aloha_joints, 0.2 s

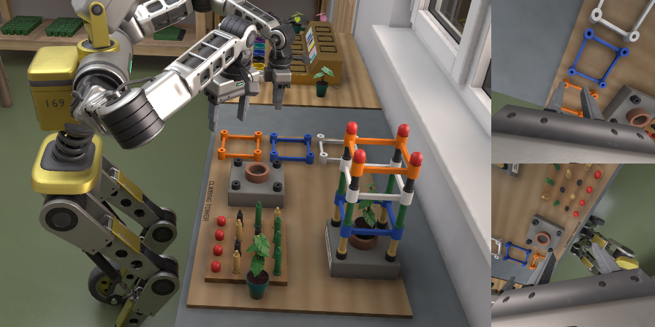R joints 141 64 -114 113 -54 100 -73, 334 -262 315, -7 12 -99, -85 -53 0, 70. L joints 112 18 -123 73 -61 74 -136, 532 116 157, -1 0 -100, 0 -100 0, 30. Torso joints 326. Base. Camera 221 -1229 854, 13 82 -56, 99 -14 3
[1.957, 0.318, -2.146, 1.275, -1.066, 1.286, -2.366, 0.27, 2.458, 1.115, -1.984, 1.975, -0.938, 1.753, -1.267, 0.64, 0.326, 0.000, 0.000, 0.000]

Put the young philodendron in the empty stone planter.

[1.911, 0.269, -2.141, 1.218, -1.075, 1.268, -2.363, 0.27, 2.455, 1.224, -2.006, 1.956, -0.975, 1.778, -1.206, 0.58, 0.326, 0.000, 0.000, 0.000]
